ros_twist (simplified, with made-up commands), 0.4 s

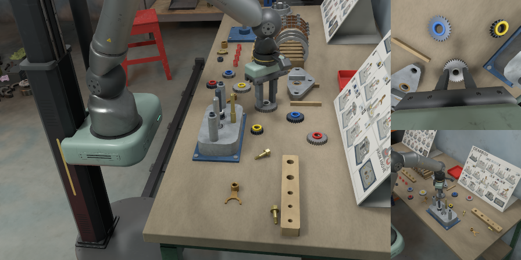R 502 6 23, 0 0 -100, -77 -64 0, 33. Camera 550 -1071 638, -20 81 -55, 98 18 -9

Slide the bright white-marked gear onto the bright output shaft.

twist: {linear: {x: -0.001, y: -0.003, z: 0.022}, angular: {x: 0.00, y: 0.00, z: 0.00}}
gripper: {position: 0.000}
